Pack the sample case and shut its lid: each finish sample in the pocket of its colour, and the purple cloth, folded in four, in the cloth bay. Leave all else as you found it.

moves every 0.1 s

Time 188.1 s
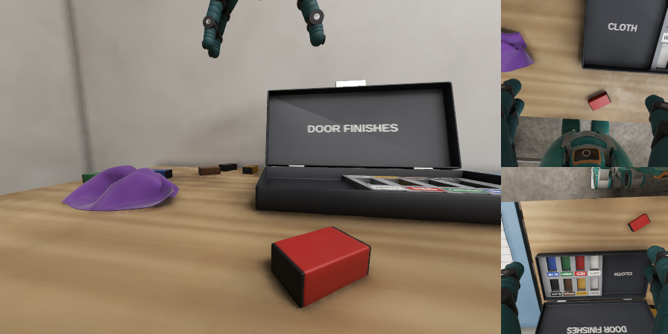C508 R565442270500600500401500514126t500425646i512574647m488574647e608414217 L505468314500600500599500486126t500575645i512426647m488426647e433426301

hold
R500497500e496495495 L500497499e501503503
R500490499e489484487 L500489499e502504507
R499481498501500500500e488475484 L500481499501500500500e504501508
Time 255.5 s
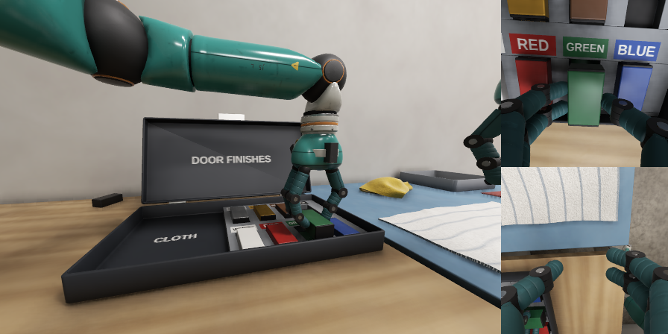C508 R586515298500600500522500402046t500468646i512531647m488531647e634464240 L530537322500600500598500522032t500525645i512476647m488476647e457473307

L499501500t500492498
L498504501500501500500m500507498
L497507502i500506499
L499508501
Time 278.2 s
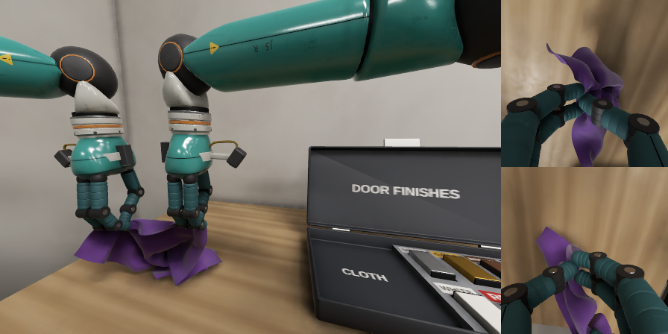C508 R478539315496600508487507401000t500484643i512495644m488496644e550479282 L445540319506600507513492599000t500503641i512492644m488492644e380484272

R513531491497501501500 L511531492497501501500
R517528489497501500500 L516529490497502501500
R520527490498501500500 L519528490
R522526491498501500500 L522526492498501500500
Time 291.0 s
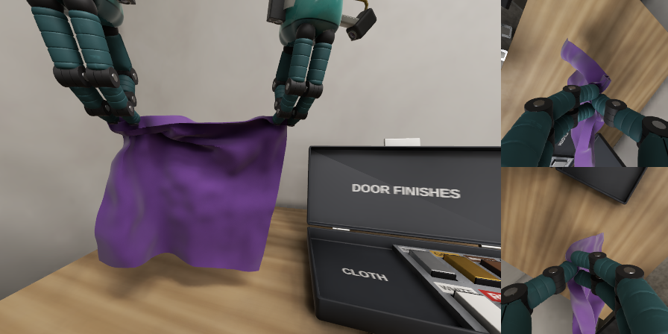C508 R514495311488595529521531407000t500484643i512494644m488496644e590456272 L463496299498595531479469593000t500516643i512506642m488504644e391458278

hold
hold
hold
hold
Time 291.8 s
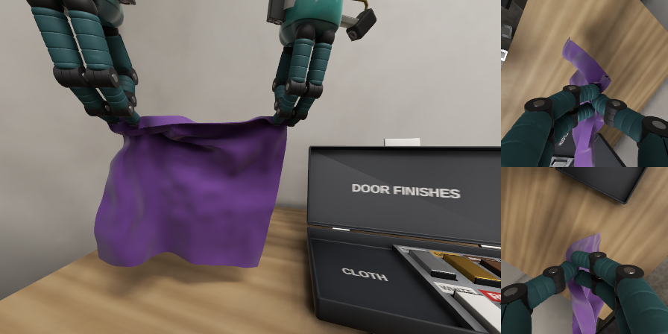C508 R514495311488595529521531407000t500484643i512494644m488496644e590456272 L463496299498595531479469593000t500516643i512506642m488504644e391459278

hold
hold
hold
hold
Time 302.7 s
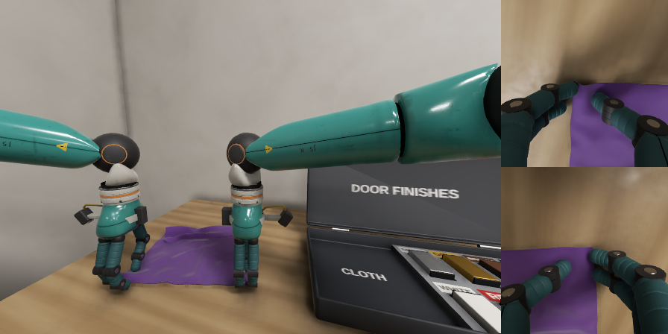C508 R499567324500600501499501400019t500477646i512513647m488515647e559496281 L441567325500600501502499600019t500515645i512486646m488473646e386491277

Ri500495500m500495500 Lt500495500i500504500
Rt500506500i500495500m500495500 Lt500495500i500504500
Rt500506500i500495500m500495500 Lt500495500i500504500
Rt500506499i500495500m500495500 Lt500496500i500504500
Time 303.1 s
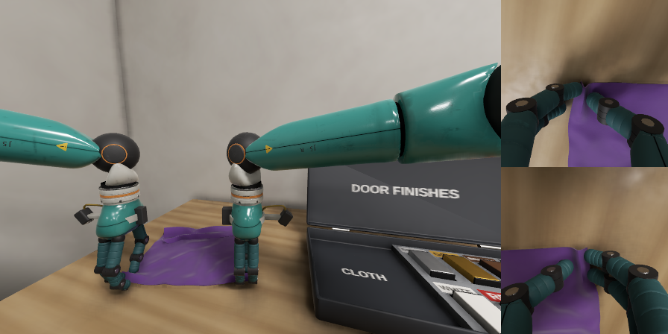C508 R499567324500600501499501400011t500480646i512507647m488509647e559496281 L441567325500600501502499600012t500510645i512490646m488473646e386491277

Rt500507499i500495500m500495500 Lt500496500i500504500
Rt500507499i500495500m500495500 Lt500496500i500504500
Ri500495500m500495500 Lt500496500i500504500
Rt500505500m500495500 Lt500496501i500504501m500499501
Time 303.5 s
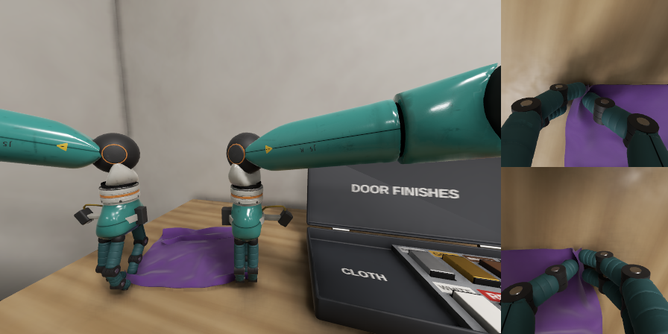C508 R499567324500600501500501400001t500485646i512501647m488504647e559496281 L441567325500600500502500600006t500506645i512493646m488473646e386491277

Rt500505500m500496500 Li500504500
Rt500505500m500497500 L499510498t500501500i500505500
Rt500506500 Li500507499
Rt500507499 Lm500499500
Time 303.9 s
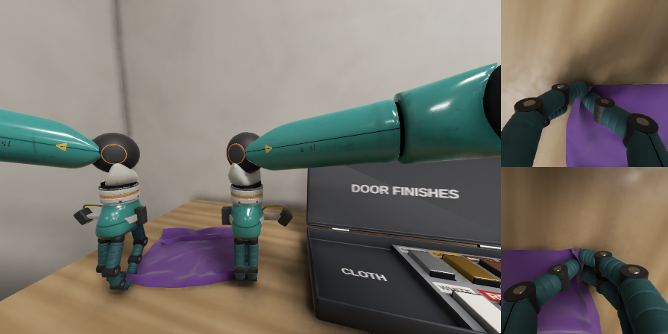C508 R499567324500600501499501400000t500486647i512502647m488503648e559496281 L441567325500600501502499600006t500507646i512495647m488474646e386491277

Rt500503499 Lt500493497i500505498m500504499
Rt500515493i500489494m500488494 Lt500482491i500513494m500513497
Rt500525486i500481489m500480489 Lt500472483i500521488m500521493
Rt500533480i500475484m500474484 Lt500472481i500523487m500521492
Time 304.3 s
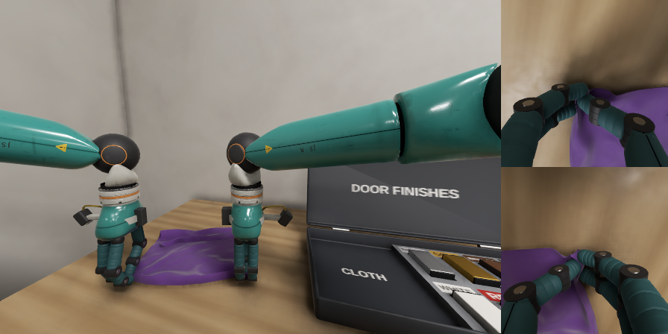C508 R499567324500600501500501400000t500488645i512500646m488501647e559496281 L441567325500600501502500600000t500501643i512495645m488486643e386491277

R500504499i500476485 L499506500t500476483i500523488m500513495
R501491499501499500500i500477486 L500493500501499500500e497492499
R501477498502497501500 L500478499503498500500e494484496
R502465498504497502500 L503464497505497500500t500476484
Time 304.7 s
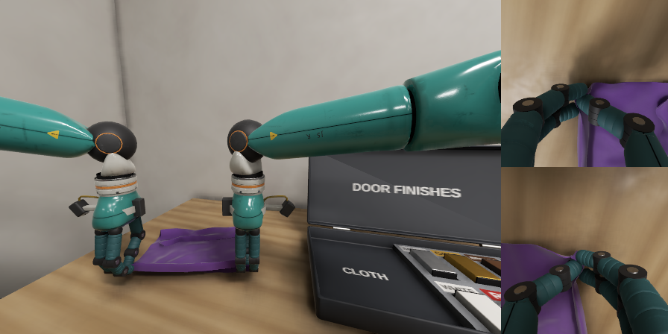C508 R499560323499600503502503400000t500489645i512499646m488501646e562493281 L441561324499600504500496600000t500500643i512495645m488488643e385487276

R503463496504497502500 L505460493505496500500
R507463494504496501500 L509461488504496500500i500524488
R509458494504496501500 L513458485504496499500i500525487
R510457492504496502500 L515458482505496499500t500476483m500511495
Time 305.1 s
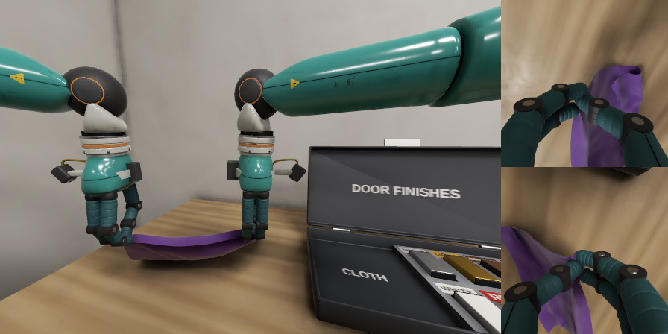C508 R502542321496599510507511401000t500489645i512499646m488501646e570484281 L445542319500599512494488599000t500500643i512495646m488488643e382479274

R511458490505496502500 L515458481505496500500
R512458490505496502500 L516459481505496500500
R512457490505496501500 L517458481505496500500
R512458491504496501500 L516459481504496499500e506478502
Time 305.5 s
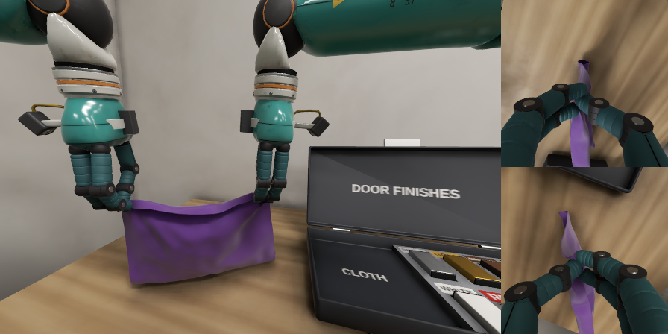C508 R507523317493598519513519403000t500489645i512499646m488501646e580474279 L452524311499598520488480597000t500500643i512495646m488488643e382471273

R511458491505496501500 L516458481504496499500e507478503
R511458490505496501500 L516458481505496499500
R512456490505496501500 L517458481505496499500
R512457491505496501500 L516458481505496499500
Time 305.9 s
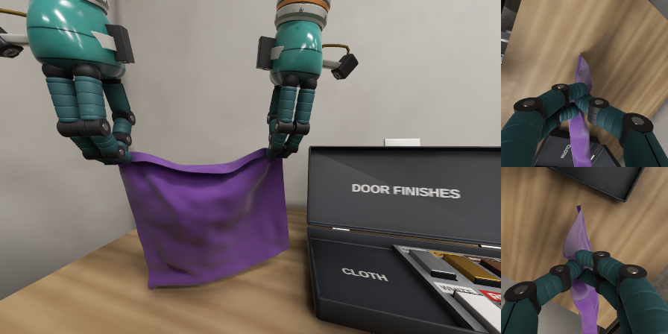C508 R512504313490596526518528406000t500489645i512499646m488501646e587464275 L459505303499596528482472594000t500500643i512495646m488488643e386462275

R511460492505496501500 L515461482504496500500
R507476494 L509476489502497500500
R502493498500499500500
R499501501 L500501501
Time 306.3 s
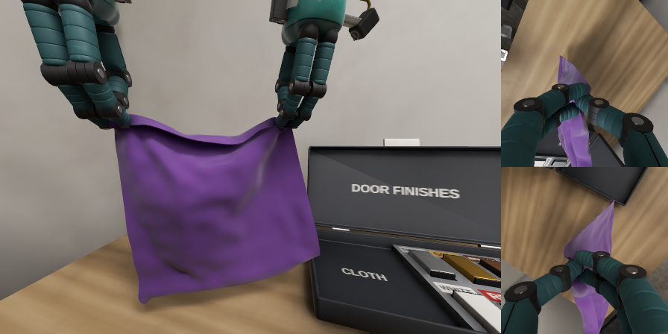C508 R514495311488595529521531407000t500489645i512499646m488501646e590458272 L462496299498595531479469593000t500500643i512495646m488488643e390456277

hold
hold
hold
hold
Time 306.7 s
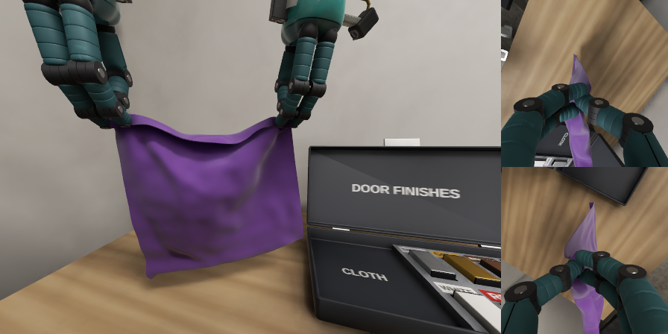C508 R514495311488595529521531407000t500489645i512499646m488501646e590458273 L462496299498595531479469593000t500500643i512495646m488488643e390456277

R500502501
hold
hold
hold
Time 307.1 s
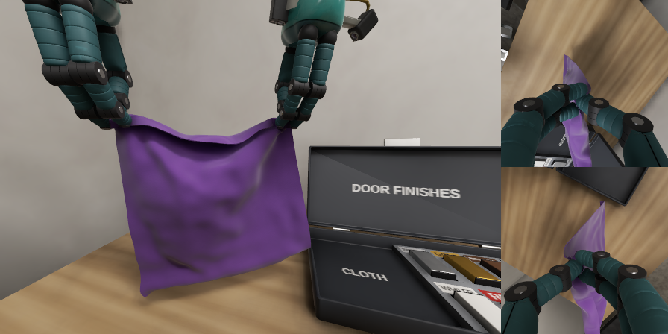C508 R514495311488595529521531407000t500489645i512499646m488501646e590459273 L462496299498595531479469593000t500500643i512495646m488488643e390456277

hold
hold
hold
hold
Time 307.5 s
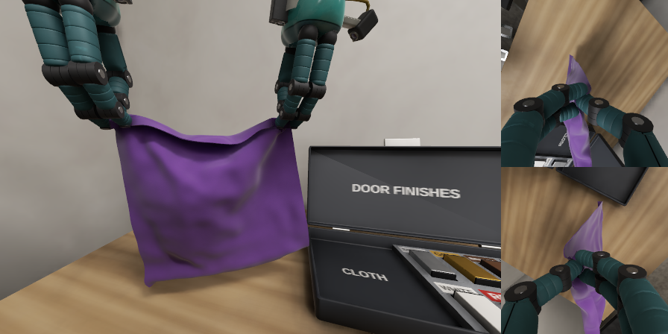C508 R514495311488595529521531407000t500489645i512499646m488501646e590459273 L462496299498595531479469593000t500500643i512495646m488488643e390456277

hold
hold
hold
hold
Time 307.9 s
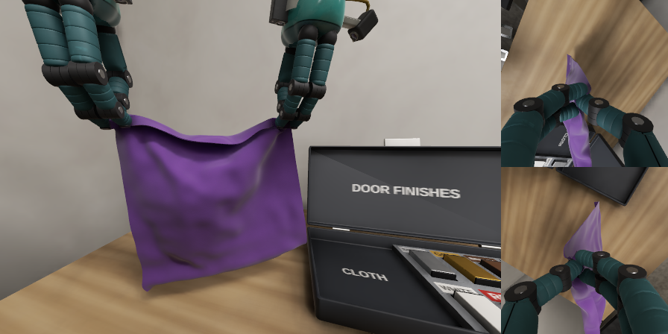C508 R514496311488595529521531407000t500489645i512499646m488501646e590459273 L462496299498595531479469593000t500500643i512495646m488488643e390456277

hold
hold
hold
hold
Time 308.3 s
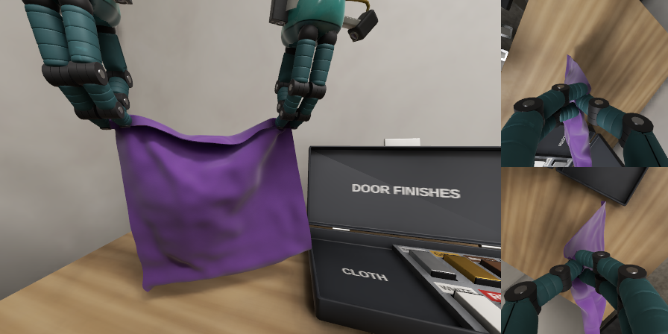C508 R514496311488595529521531407000t500489645i512499646m488501646e590459273 L462496299498595531479469593000t500500643i512495646m488488643e390456277

hold
hold
hold
hold
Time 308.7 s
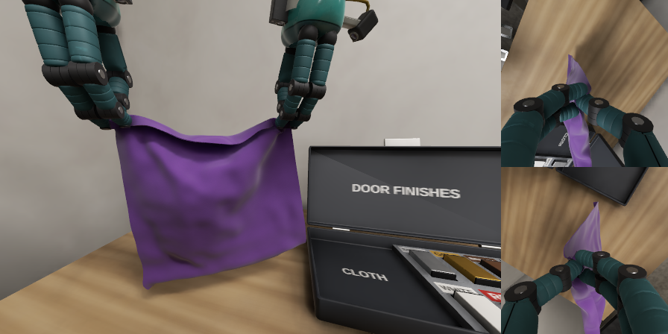C508 R514496311488595529521531407000t500489645i512499646m488501646e590459273 L462496299498595531479469593000t500500643i512495646m488488643e390456277

hold
hold
hold
hold
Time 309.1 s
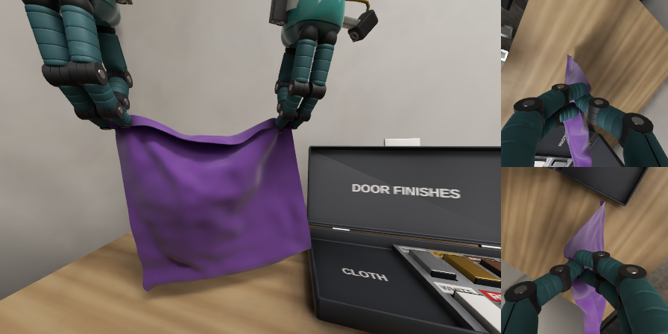C508 R514496311488595529521531407000t500489645i512499646m488501646e590459273 L462496299498595531479469593000t500500643i512495646m488488643e390456277

hold
hold
hold
hold
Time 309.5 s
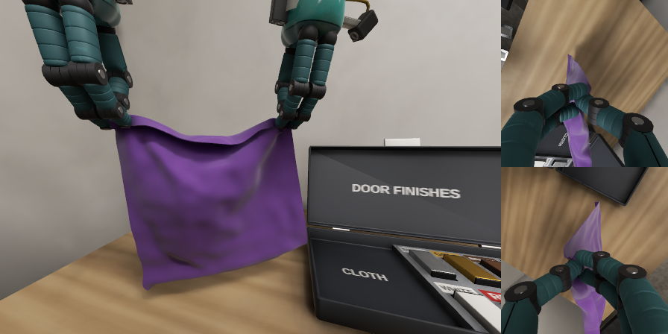C508 R514496311488595529521531407000t500489645i512499646m488501646e590459273 L462496299498595531479469593000t500500643i512495646m488488643e390456277

hold
R492518498501501498500 L490516498500499502500
R484536497501501497500 L481532498499499505500
R482545500501501497500 L482540503499499504500
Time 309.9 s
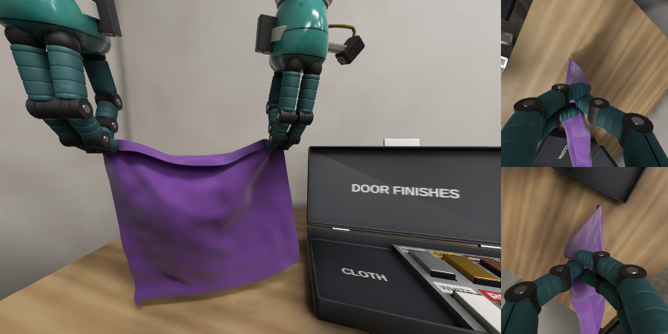C508 R510506311491595530521531407000t500489645i512499646m488501646e588462275 L457505299494595530479469593000t500500643i512495646m488488643e388459275

R487543505501501497500 L489540509
R492542513501500499500 L493539517502500501500e493516498
R495540522502500500500 L494537523
R495538527503500501500 L494535527502500500500
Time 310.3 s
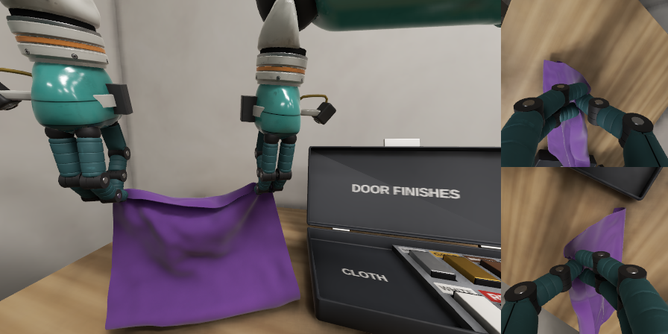C508 R506523317493595532521532408000t500489645i512499646m488501646e583471278 L454522307493595532479468592000t500500643i512495646m488488643e385467275

R494537529 L493534529503500500500
R493535531502500501500 L493533530503500501500
R493533532503500500500 L493532530503500501500
R493532533504500500500 L493530532503500500500
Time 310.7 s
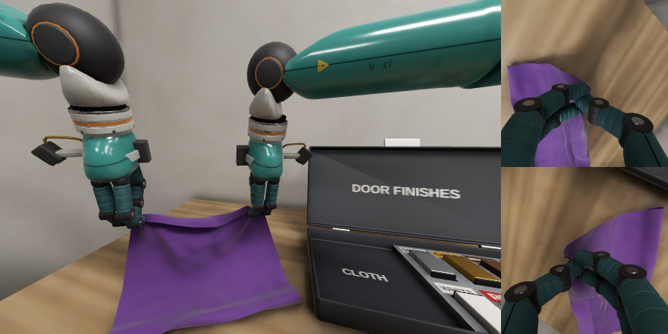C508 R503538331492594534521535409000t500489645i512499646m488501646e577480280 L451536320492593535480464591000t500500643i512495646m488488643e385475276

R492529535504500501500 L492527534504500500500
R492527537505500502500 L491524536505500501500
R492523539507500502500 L491522537506500501500e505511505
R491521540507500502500 L492520538507500501500e507510506
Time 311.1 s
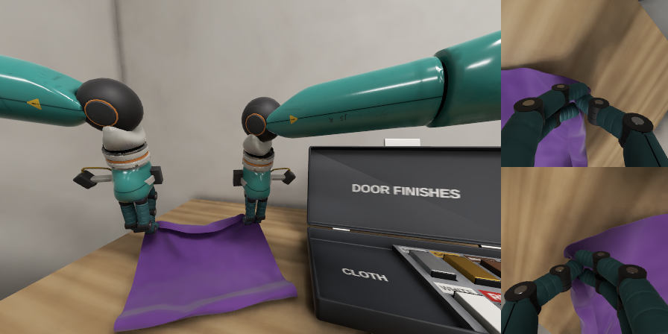C508 R500549347490591541520542412000t500489645i512499646m488501646e568488281 L447546335491591541480458588000t500500643i512495646m488488643e386481278

R492518536506500501500 L492516535506500501500
R497506512502500500500 L497506511501500500500
R503496485496500499500 L504496485496500499500
R507491472493500499500 L508492471493500498500
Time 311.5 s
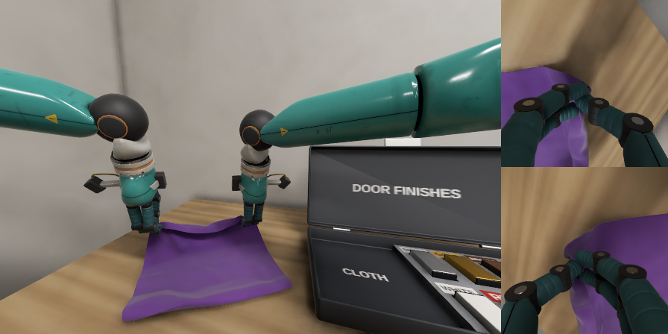C508 R499551349491591540520541411000t500489645i512499646m488501646e564490281 L447548337491591540480459589000t500500643i512495646m488488643e388483279

R507495468491500498500 L508495468491500498500
R507499469490500498500 L507499469490500498500
R506500470490500498500 L506501470490500498500
R506501470490500498500 L507502470490500498500
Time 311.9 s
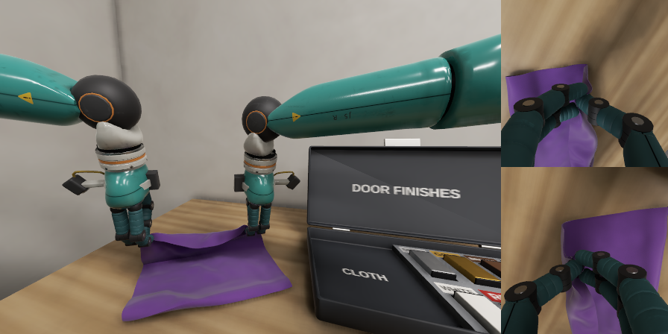C508 R502551335494596528521528406000t500489645i512499646m488501646e570488281 L450548323494596527479472594000t500500643i512495646m488488643e386482277

R506502471490500498500 L507502471491500498500
R504502482 L504501482494500498500
Rt500530482 L501501493
R500500500
